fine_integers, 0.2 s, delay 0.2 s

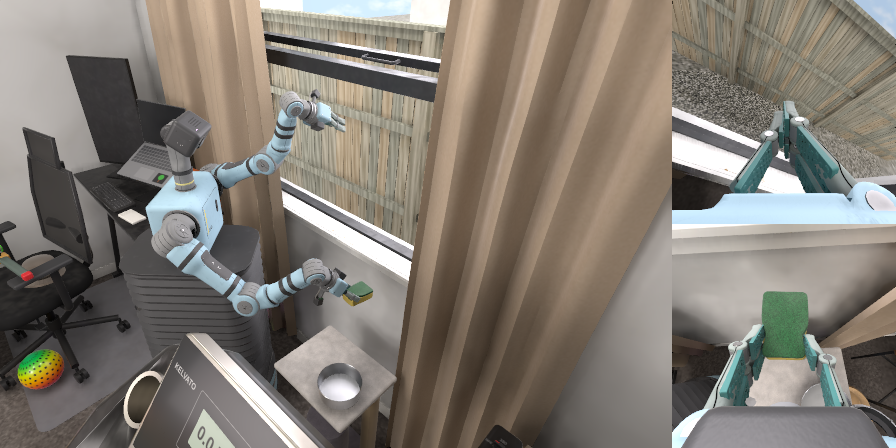R 576 -159 833, 48 44 -76, 66 -75 -1, 49. L 533 181 1306, 65 60 -47, 76 -47 45, 0. Camera 547 -1195 1758, -2 85 -53, 100 2 1
57620,-15900,83303,-25500,-9548,-9429,4914,53328,18139,130557,-20866,-15623,-15571,0

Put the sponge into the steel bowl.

56069,-23623,77035,-26534,-8322,-9270,4817,53327,18145,130552,-20855,-15624,-15571,0
